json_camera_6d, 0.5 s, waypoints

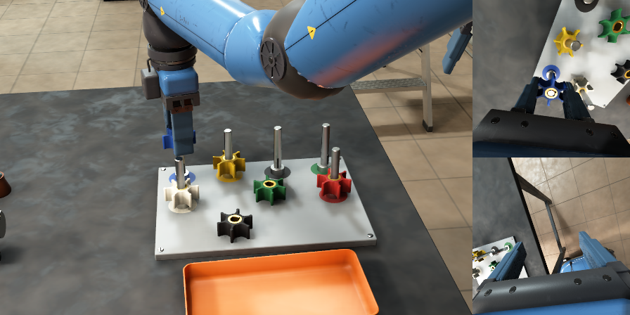R 365 -131 974, -15 66 74, 98 18 5, 94. L -86 -29 997, 2 86 52, 30 49 -82, 44. Camera 571, -3 -86 -52
{"right": {"position": [0.365, -0.131, 0.974], "rotation": [0.099, -0.732, 0.674, 0.983, 0.176, 0.047], "gripper": 0.094}, "left": {"position": [-0.086, -0.029, 0.997], "rotation": [0.954, -0.174, 0.243, 0.298, 0.487, -0.821], "gripper": 0.044}}

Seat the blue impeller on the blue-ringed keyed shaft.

{"right": {"position": [0.365, -0.132, 0.974], "rotation": [0.099, -0.732, 0.674, 0.983, 0.176, 0.048], "gripper": 0.094}, "left": {"position": [-0.085, -0.019, 1.003], "rotation": [0.955, -0.172, 0.240, 0.294, 0.488, -0.822], "gripper": 0.034}}
